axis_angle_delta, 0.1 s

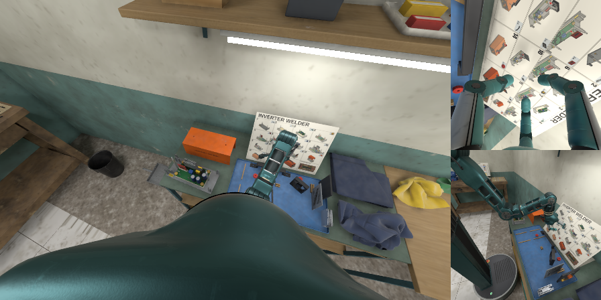R 585 -195 167, 68 -22 -70, 70 -10 71, 50, tips 0 -33 152, 28 16 152, -29 17 152. Base. Camera 98 13 843, 53 10 -84, 19 -98 0

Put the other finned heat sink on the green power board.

position: -1.0 -3.5 0.2; rotation: -0.40 0.09 0.91 15.1; gripper: 4.9; thumb: 0.0 0.1 0.0; index: 0.0 0.0 0.0; middle: 0.0 0.0 0.0
